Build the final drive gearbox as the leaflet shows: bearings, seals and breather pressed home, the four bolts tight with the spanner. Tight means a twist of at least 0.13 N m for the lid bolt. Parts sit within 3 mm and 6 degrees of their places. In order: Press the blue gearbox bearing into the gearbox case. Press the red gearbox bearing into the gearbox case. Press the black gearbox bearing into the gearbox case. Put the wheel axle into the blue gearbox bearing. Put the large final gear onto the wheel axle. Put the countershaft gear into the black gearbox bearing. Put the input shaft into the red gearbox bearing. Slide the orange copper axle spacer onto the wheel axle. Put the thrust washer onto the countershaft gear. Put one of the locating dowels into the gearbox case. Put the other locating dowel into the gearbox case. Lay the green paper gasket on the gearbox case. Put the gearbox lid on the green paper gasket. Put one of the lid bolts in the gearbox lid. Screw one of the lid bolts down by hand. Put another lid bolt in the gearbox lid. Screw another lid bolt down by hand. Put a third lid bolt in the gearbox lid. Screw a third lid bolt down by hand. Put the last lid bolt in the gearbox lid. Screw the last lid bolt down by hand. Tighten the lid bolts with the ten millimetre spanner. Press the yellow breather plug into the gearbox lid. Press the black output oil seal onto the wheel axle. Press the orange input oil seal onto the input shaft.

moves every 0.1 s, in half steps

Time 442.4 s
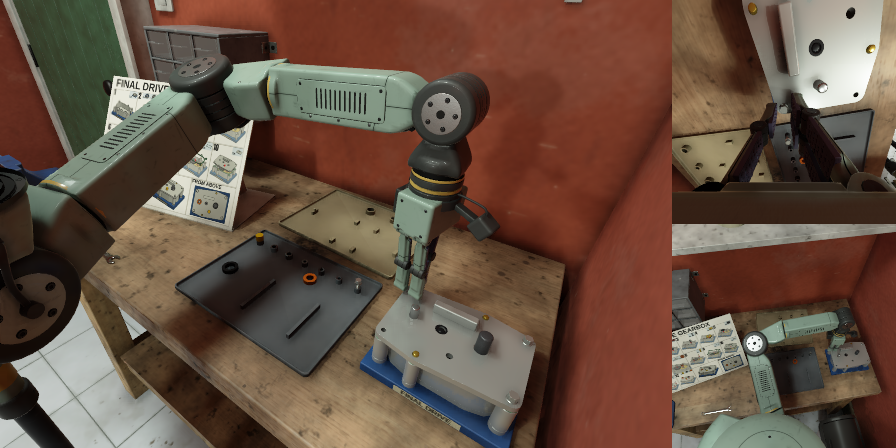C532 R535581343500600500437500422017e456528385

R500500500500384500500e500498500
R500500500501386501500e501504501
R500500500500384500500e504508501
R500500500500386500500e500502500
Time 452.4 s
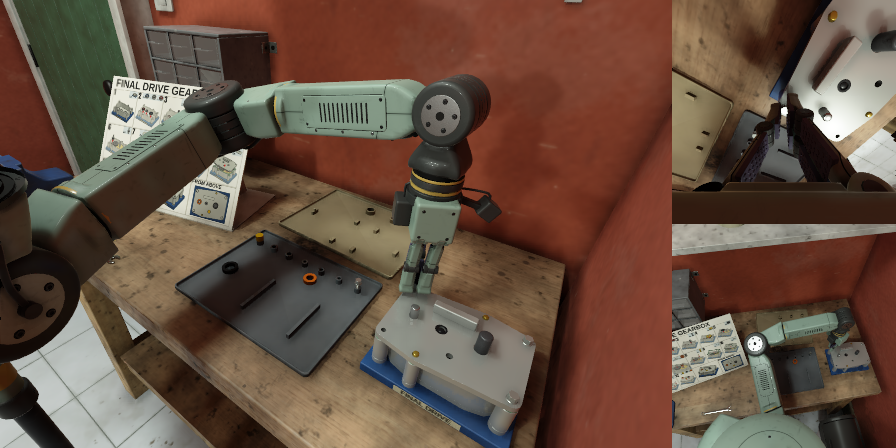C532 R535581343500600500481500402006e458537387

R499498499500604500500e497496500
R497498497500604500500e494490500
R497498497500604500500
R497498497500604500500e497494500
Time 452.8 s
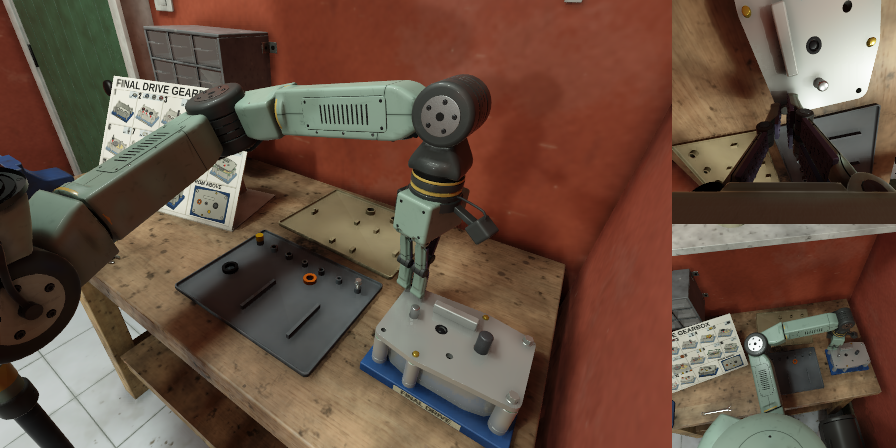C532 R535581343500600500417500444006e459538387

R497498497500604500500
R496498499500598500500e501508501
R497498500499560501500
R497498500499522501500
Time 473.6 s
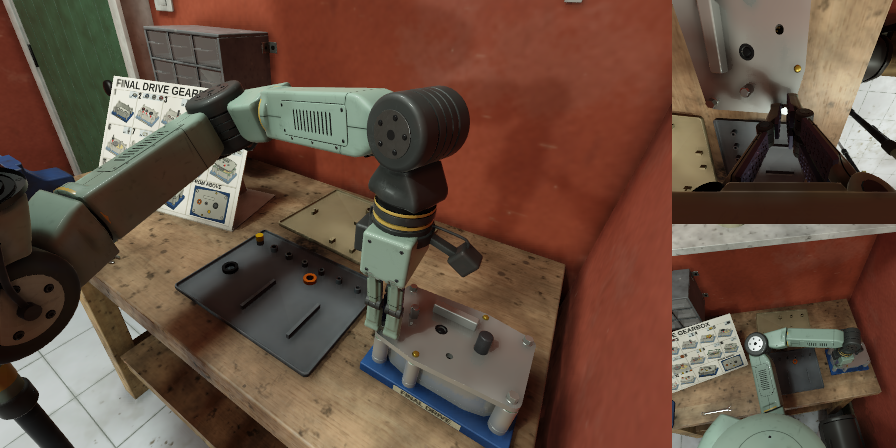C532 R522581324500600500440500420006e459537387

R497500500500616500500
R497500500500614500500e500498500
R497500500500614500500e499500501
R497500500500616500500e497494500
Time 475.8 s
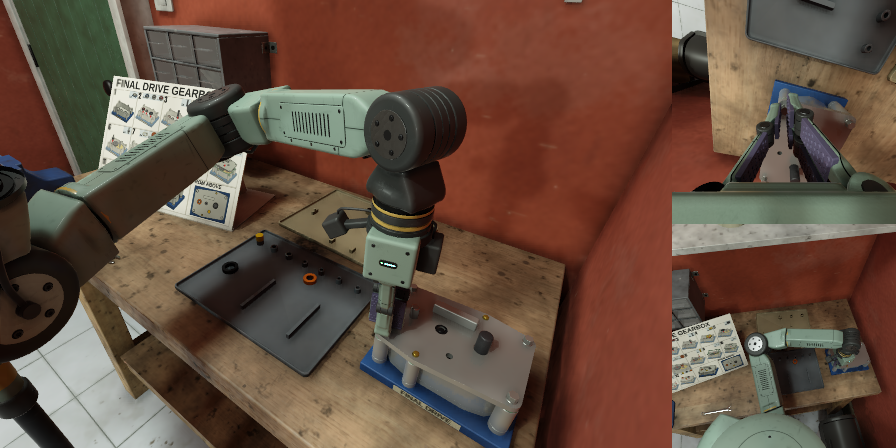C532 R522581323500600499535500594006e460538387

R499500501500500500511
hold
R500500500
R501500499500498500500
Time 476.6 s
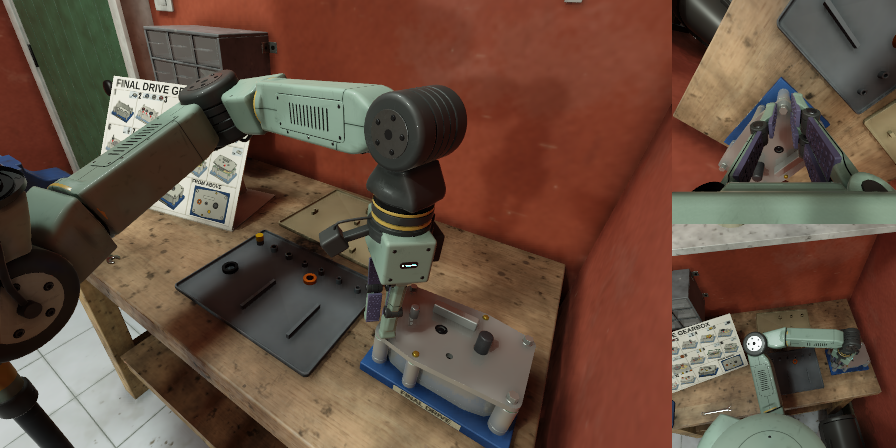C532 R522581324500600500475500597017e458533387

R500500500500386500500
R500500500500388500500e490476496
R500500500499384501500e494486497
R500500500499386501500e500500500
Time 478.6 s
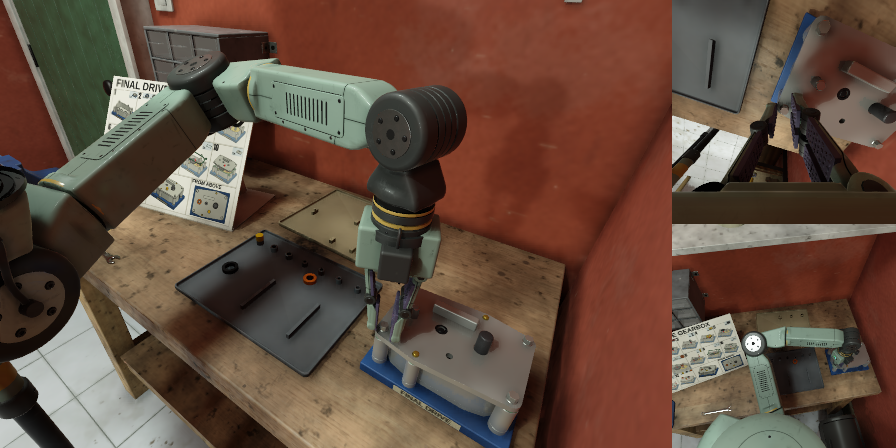C532 R522581324500600499599500490017e455527385

R500500500501416501500
R500500500500462500483
hold
hold
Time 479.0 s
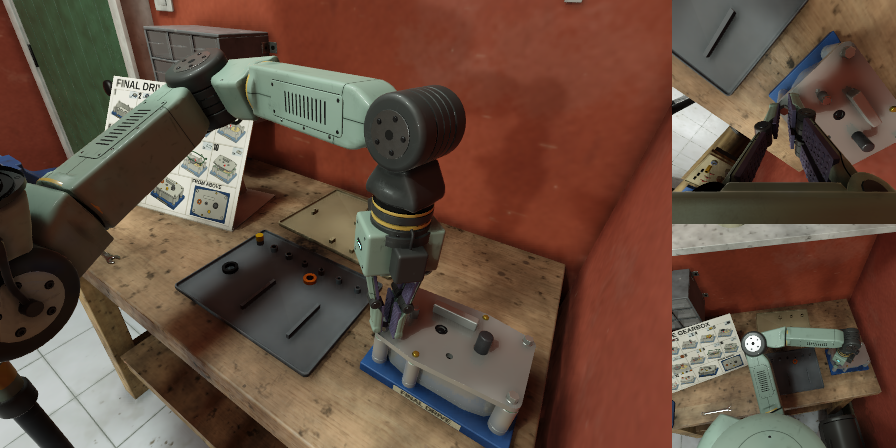C532 R522581324500600500598500517009e455526385

hold
hold
hold
hold
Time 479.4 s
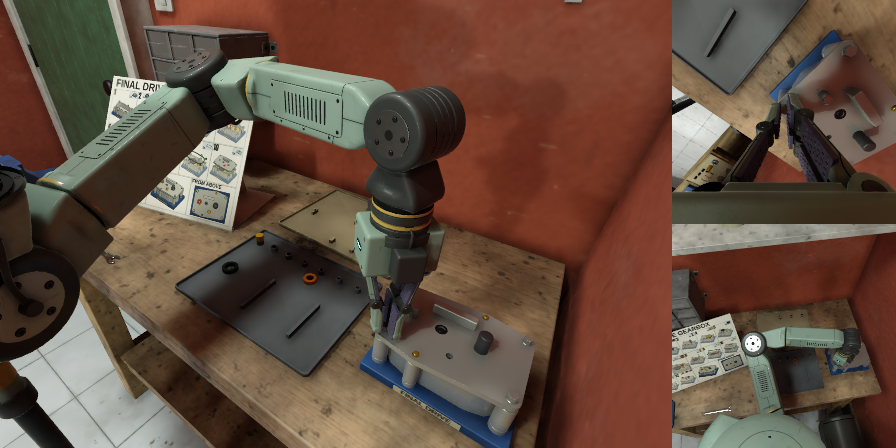C532 R521581324500600499599500517006e455526385

R501498501500532500500
R501498501500578500500e514534506
R501498501500606500500
R501498501501612499500
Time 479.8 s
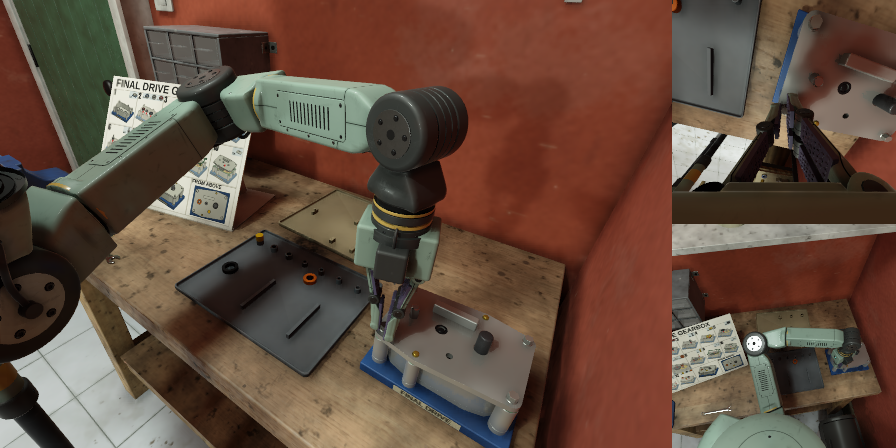C532 R522581324499600500591500459006e457532386

R501498501500616497500
R500498500499616499500e507516502
R500498500500616500500
R500498500500614500500e500498500
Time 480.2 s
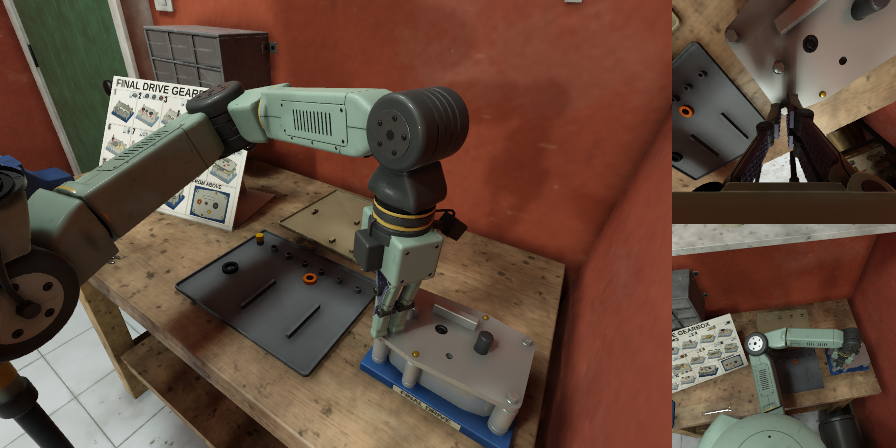C532 R522581324499600500526500404006e459537387

R500498500499614499500e497496500
R499498499499614499500e494490500
R499498499500614500500e500498500
R497498500500614500500e500502500
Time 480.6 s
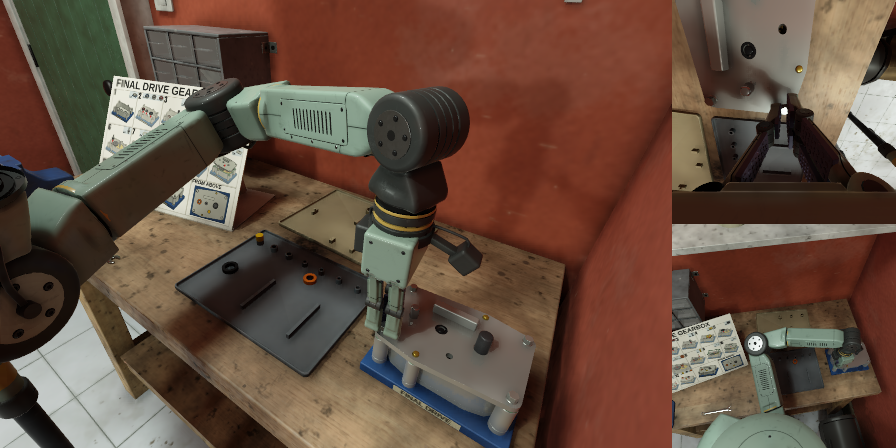C532 R522581324500600500444500417006e459536387

R497498500500614500500e499500501
R497498500500616500500e501506501
R497498500500614500500e497496500
R497498500500614500500
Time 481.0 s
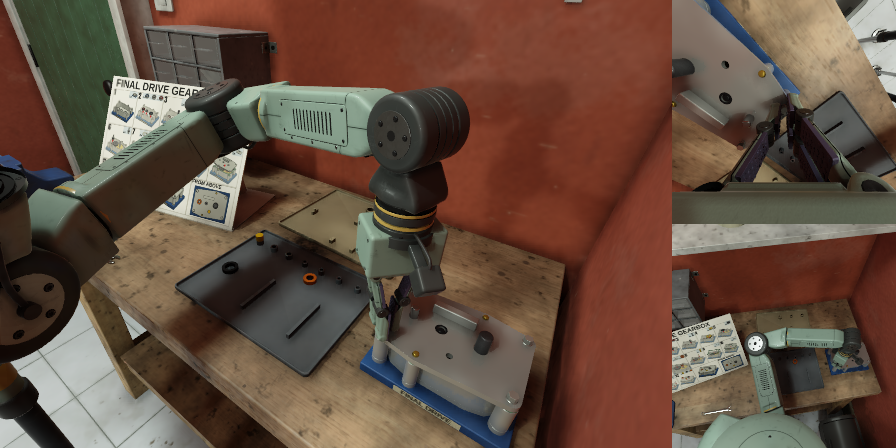C532 R522581324500600500400500490006e459536387

R496498501500614500500e496496501
R496498501500616500500
R496498501501616499500e494490500
R497498503500614500500e497494500
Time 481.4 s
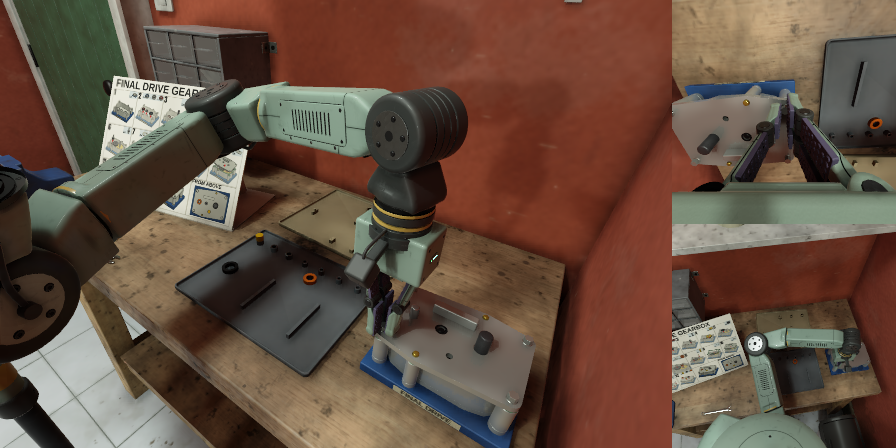C532 R522581323501600500428501570006e459537387

R497498503501614501500e499498501
R497498503503616500500e500498500
R497498503501616499500e500502500
R499498504501614499500e497496500
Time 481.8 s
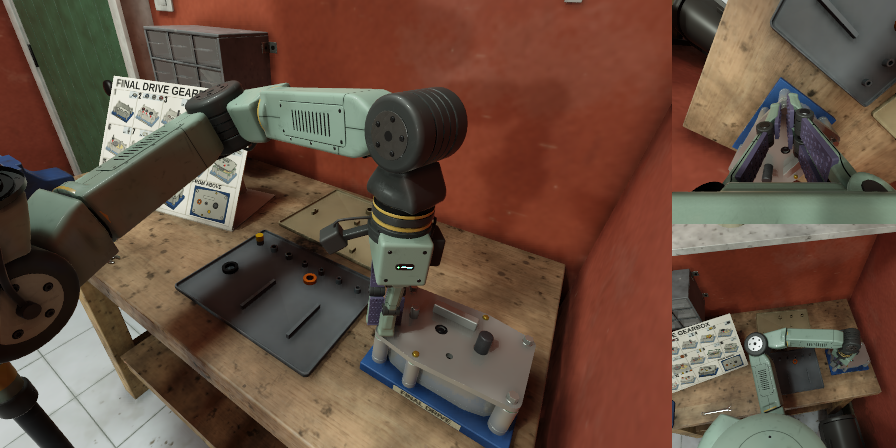C532 R522581323500600499509501600006e459537387

R499498504501582499500
R499498504501536499500
hold
hold
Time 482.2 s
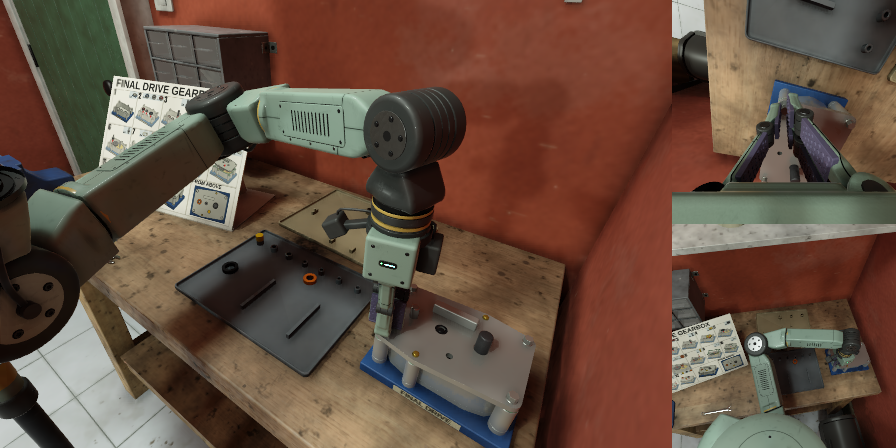C532 R522581323501600499536500593006e459538387

R500500500500500500500
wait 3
R499500501500498500514
R500500500500500500511
R500500500500500500500
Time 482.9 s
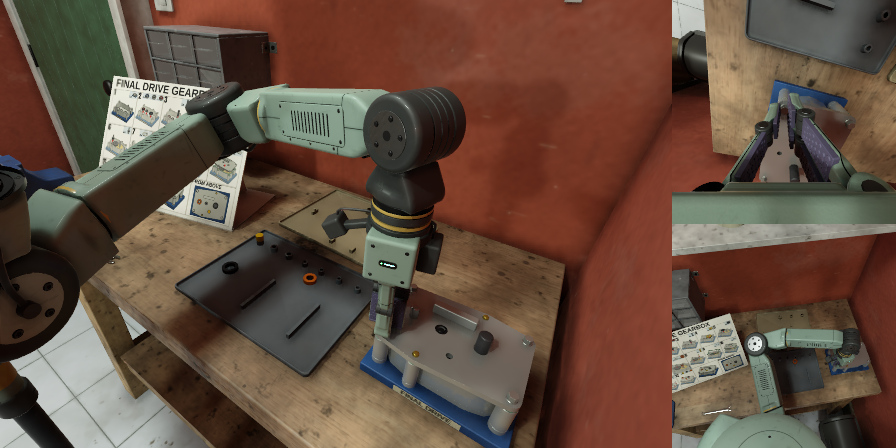C532 R522581323501600499536500593012e459538387

hold
R500500500500494500500
R499498501501454501500
R500498503501410501500
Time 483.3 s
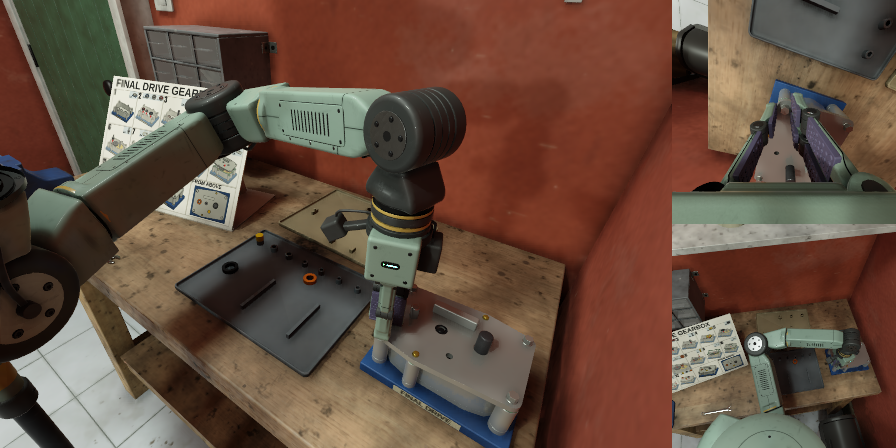C532 R522581324500600500522500598017e459536387

R500498503500390500500
R501500501500386500500
R500500500499384501500
R500498500499384501500e494486497
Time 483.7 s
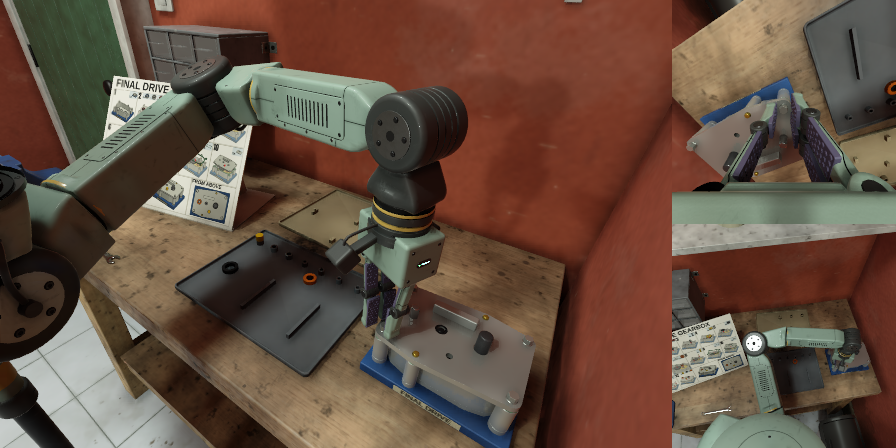C532 R522581324500600500441500581017e456527385

R500498500500384500500e497496500
R500500500500386500500e500500500
R500500500500384500500e497496500
R500500500500386500500e500500500
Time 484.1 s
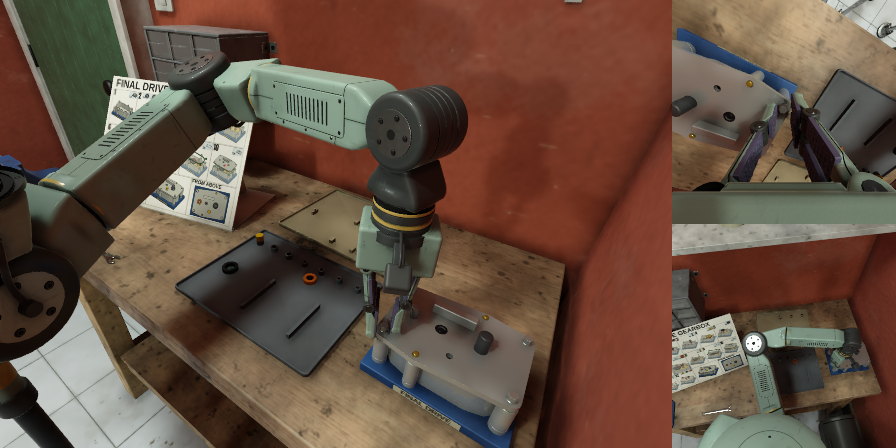C532 R522581324500600500400500506017e456527385

R500500500500386500500e503510503
R500500500500388500500e500502500
R500500500500386500500e500500500
R500500500500386500500e499496499
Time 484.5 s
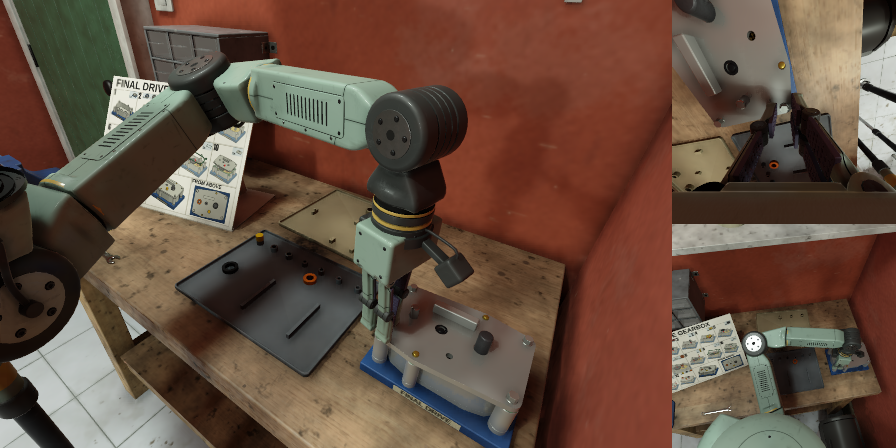C532 R522581324500600500431500427017e456527385

R500500500500386500500e500500500
R500500500500386500500e500498500
R500500500499386501500e500500500
R500500500499386501500e499496499
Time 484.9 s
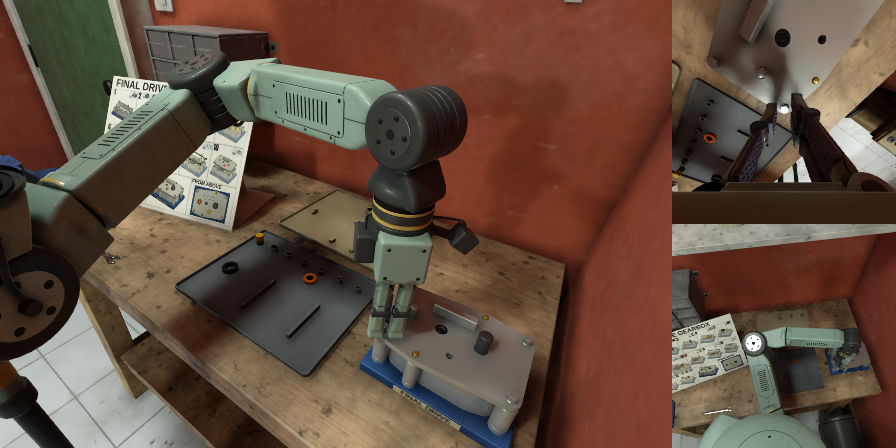C532 R522581324500600500512500401017e456527385

R500500500500386500500e501506501
R500500500500386500500e499496499
R500500500500386500500e501504501
R500500500501388501500e499494499
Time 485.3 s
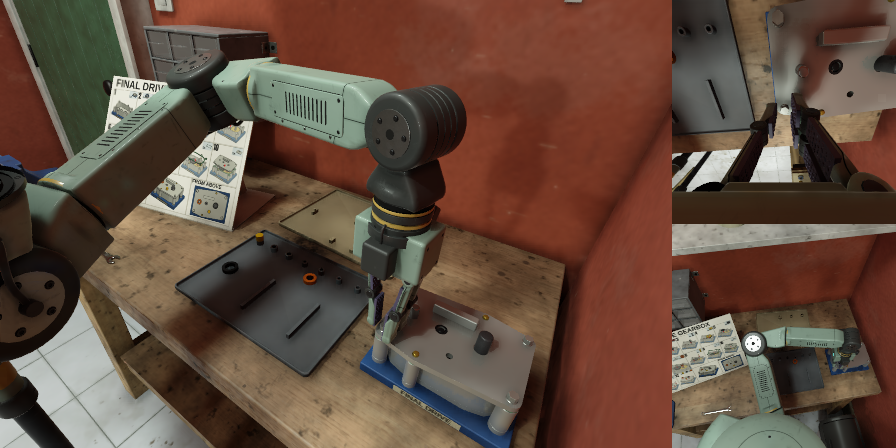C532 R522581324500600500584500445017e455527385

R500502500499388501500e501502499
R500500500500392500500e497498500
R500500500500428500500
R500498500500472500483
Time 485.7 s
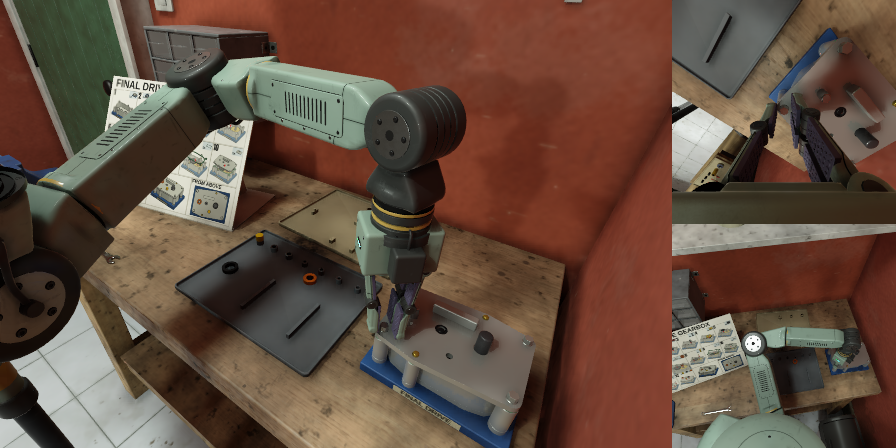C532 R522581324500600500599500515017e455526385

hold
R500500500
hold
hold
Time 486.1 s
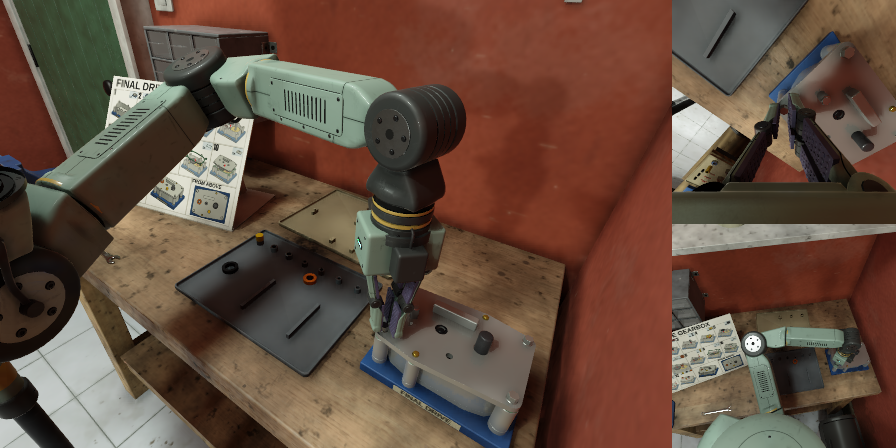C532 R522581324500600500599500517009e455525385

hold
R499500499500506500500
R501500501500544500500
R501500501500588500500
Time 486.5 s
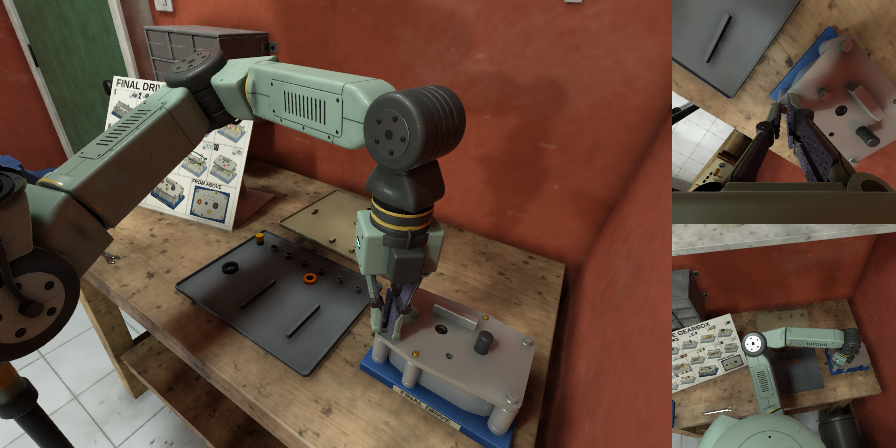C532 R521581324500600500600500503006e455527385

R501500501500608500500
R501500501500614500500e518546507
R500500500501614499500
R500500500500616497500e504512501
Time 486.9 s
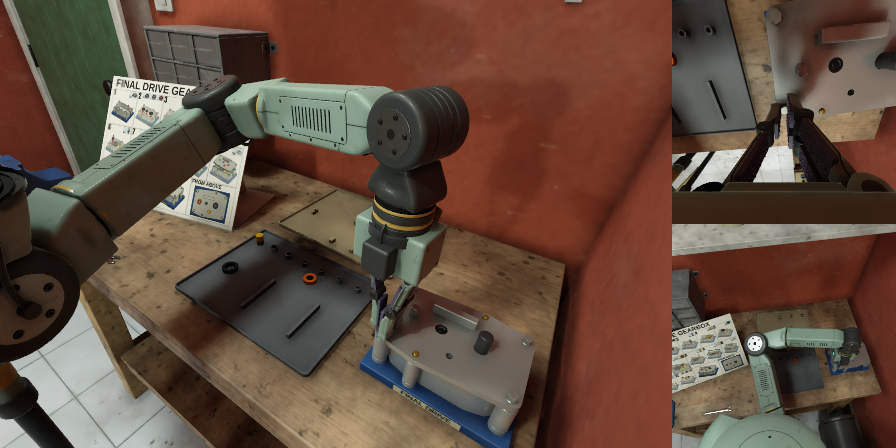C532 R522581324500600500569500427006e459536387

R500500500499616499500
R500500500500614500500e500500500
R500500500500614500500e500498500
R499500499500616500500e500500500
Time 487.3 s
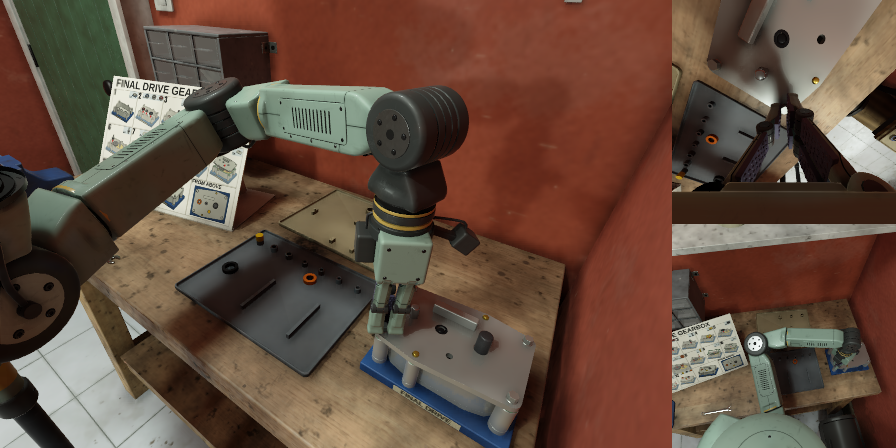C532 R522581324500600500488500401006e459536387

R499500499500614500500e500500500
R497500500500614500500e497496500
R497500500500616500500e497494500
R497500500500614500500
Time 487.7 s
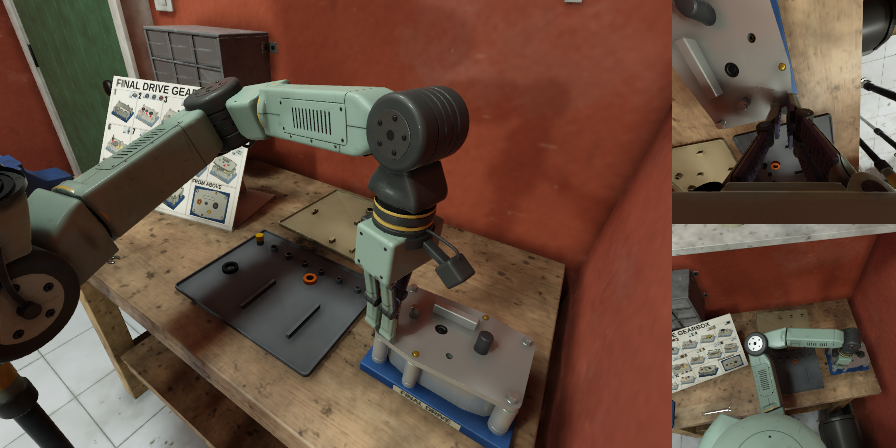C532 R522581324500600500416500445006e459536387

R497500500500616500500e500500500
R497500500500616500500
R496500501500614500500e497496500
R496500501500614500500e497498500
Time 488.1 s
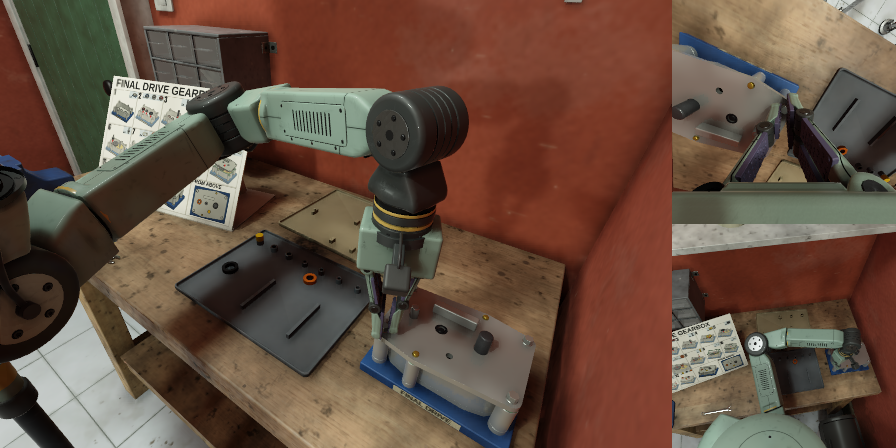C532 R522581324501600500405501530006e459537387

R496500501501612501500e497494500
R497500503501614501500e500498500
R497500503501616499500e497496500
R497500503501614499500e497496500
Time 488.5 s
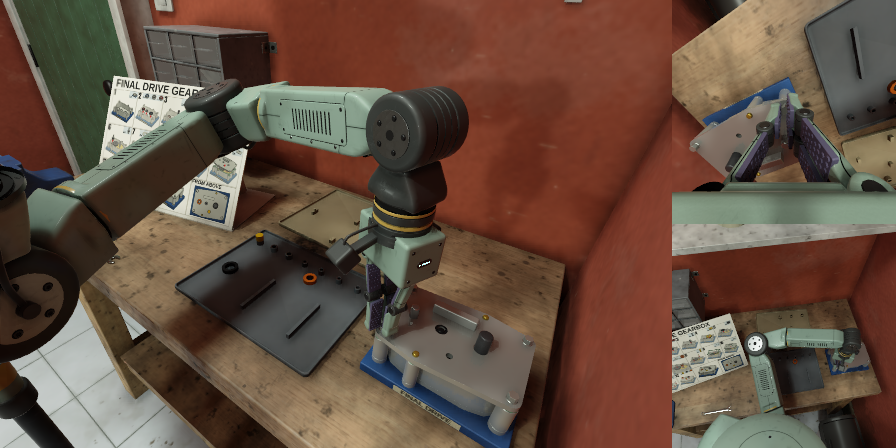C532 R522581323500600500461501592006e459536387

R499498504501614499500
R499498504503610500500
R499498504503570500500
R499498504500524500500
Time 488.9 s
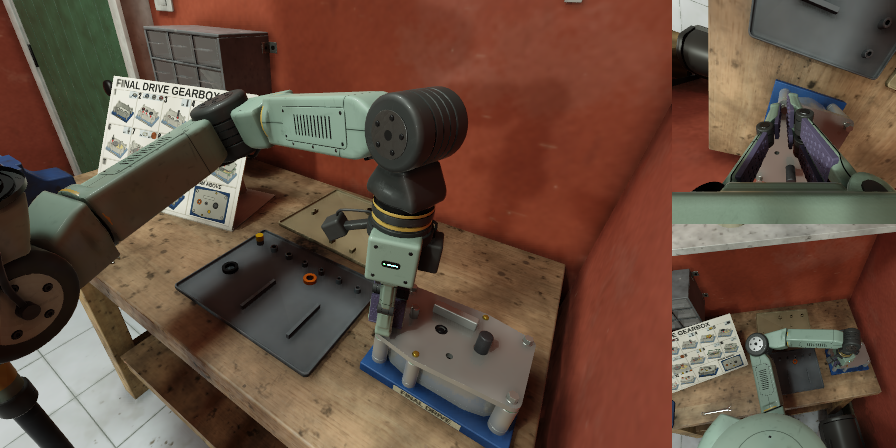C532 R522581323500600500533500594006e460541387

hold
hold
R500500500500500500500
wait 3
R499500501500500500514
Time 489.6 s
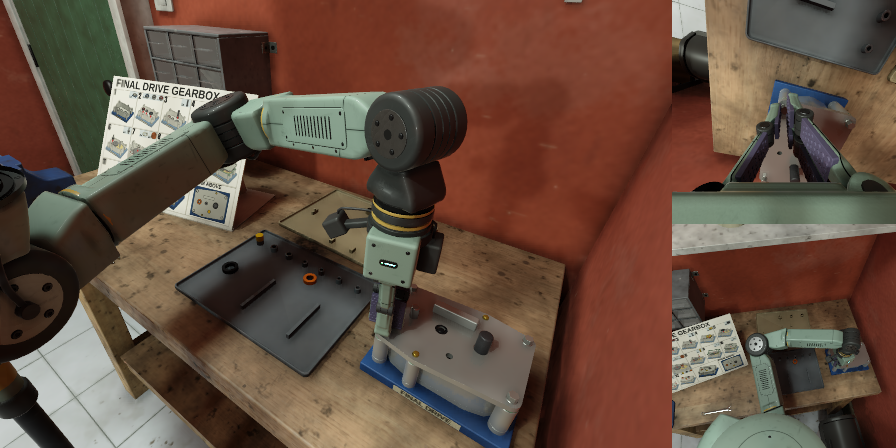C532 R522581323500600499535501594006e461541387

R499500501500500500511
hold
R500500500
R501500499500498500500
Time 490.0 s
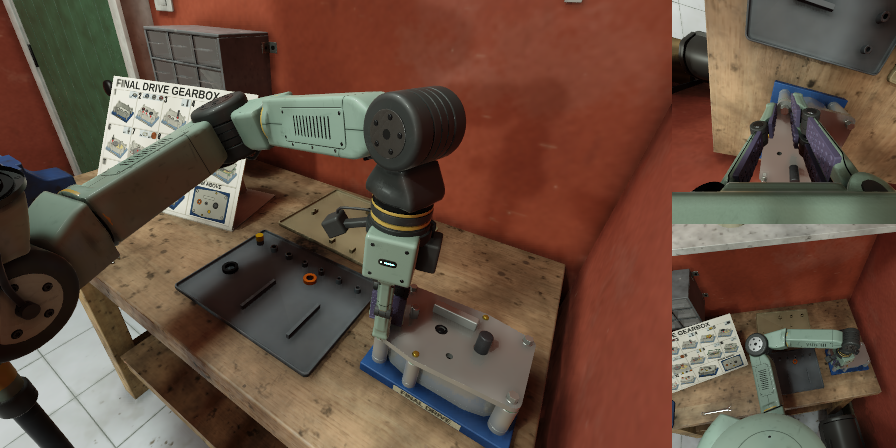C532 R521581324500600499535501594017e460541387

R500500500501464501500
R500498503501418501500
R500498503500392500500
R500500500500386500500
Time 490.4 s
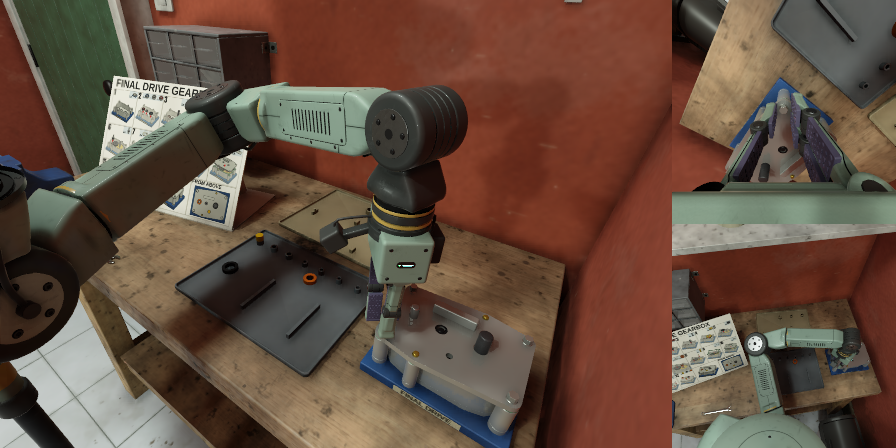C532 R522581324500600500484500599017e459536387

R500500500500386500500
R500500500500384500500
R500500500500388500500e489470494
R500500500499388501500e494486497
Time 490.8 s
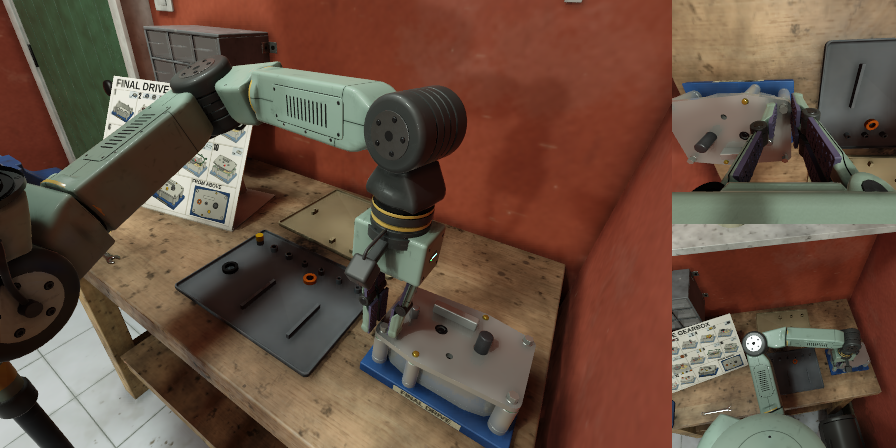C532 R522581324500600501414500551017e456528385

R500500500499388501500e497494500
R501500501500384500500e500498500
R500500500500386500500e500500500
R500500500500384500500e500502500
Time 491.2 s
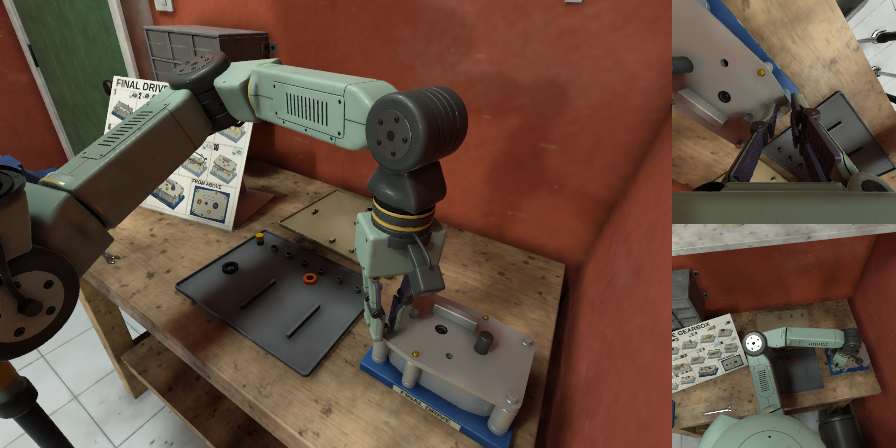C532 R522581324500600500405500468017e456527385

R500500500500384500500e501508501
R500500500500384500500e500500500
R500500500500384500500e501504501
R500500500500384500500e497494500
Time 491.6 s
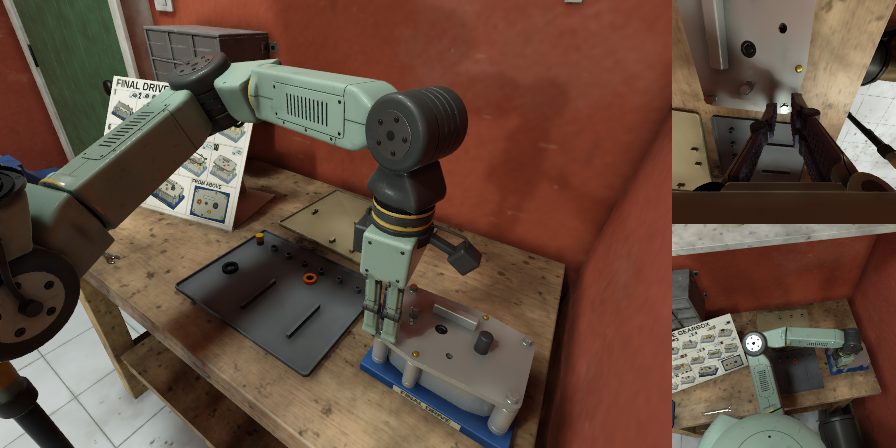C532 R522581324500600500463500407017e456528385

R500502500499384501500e500500500
R500500500499384501500e499496499
R500500500500386500500e501508501
R499500501501384501500e499496499
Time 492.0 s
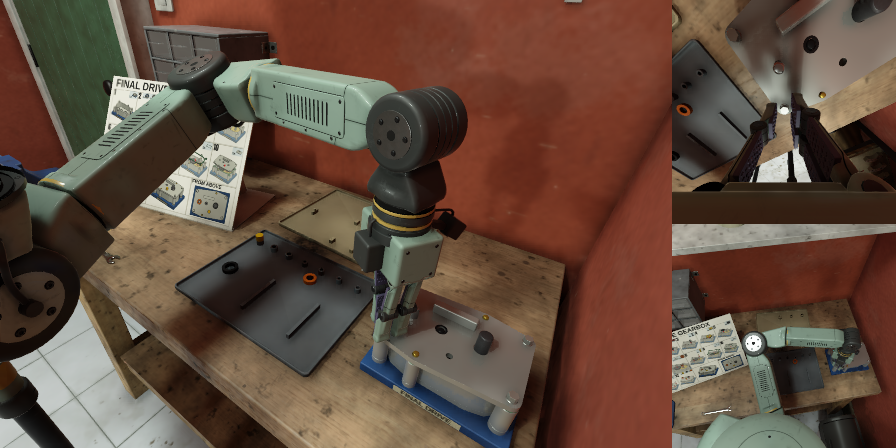C532 R522581324500600500549500413017e456528385

R500500500500386500500e500500500
R500500500500386500500e497496500
R500500500499386501500e501504501
R500500500500386500500e499494499
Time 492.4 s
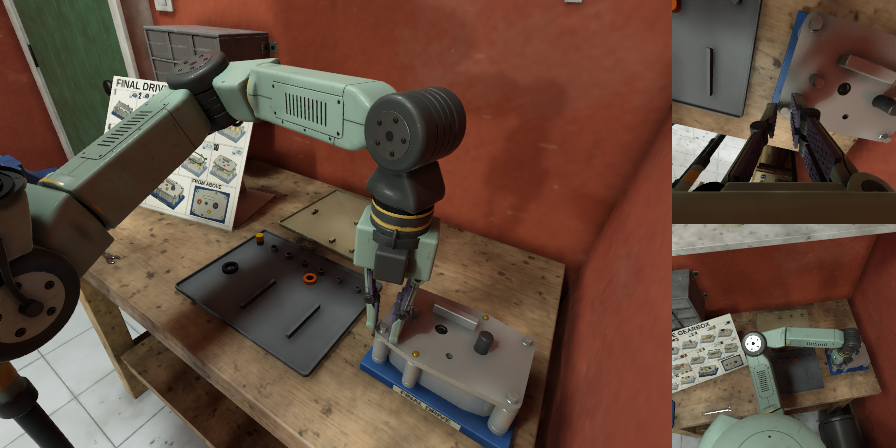C532 R522581324500600500598500481017e455527385

R500500500500420500500
R500500500500464500483
hold
hold
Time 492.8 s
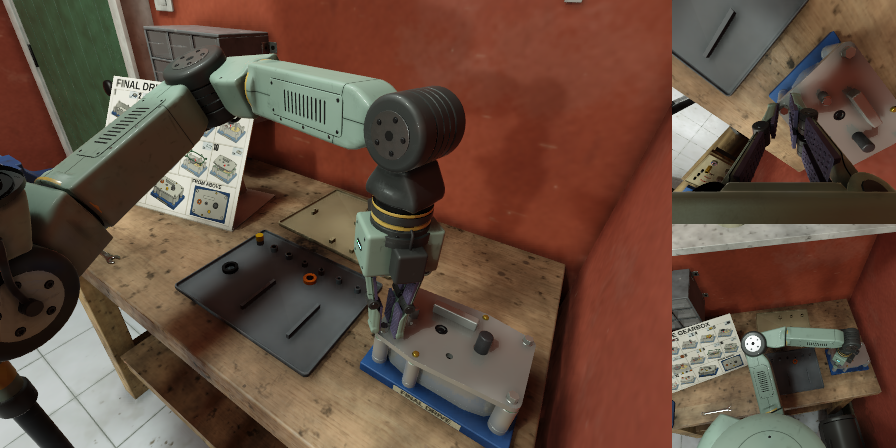C532 R522581324500600500598500517010e455525385

hold
hold
hold
R501500501500502500500
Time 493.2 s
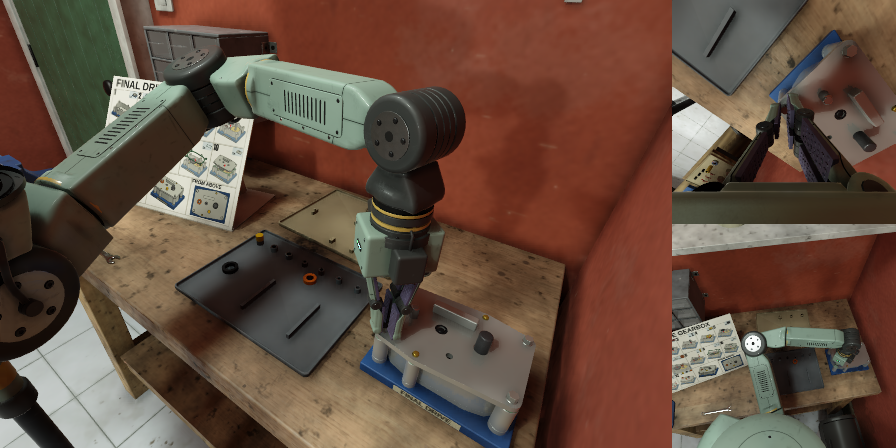C532 R521581324500600500599500517007e455525385

R501500501500532500500
R501500501500574500500
R501500501500598500500
R501500501501602499500e515542507
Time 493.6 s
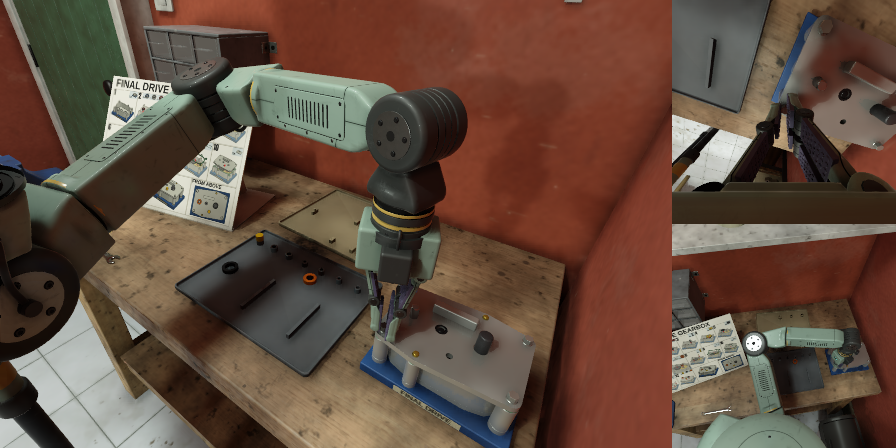C532 R522581324499600500595500470006e457530386

R501500501500600497500
R500500500499604499500
R500500500500604500500e504510501
R500500500500602500500e501498499
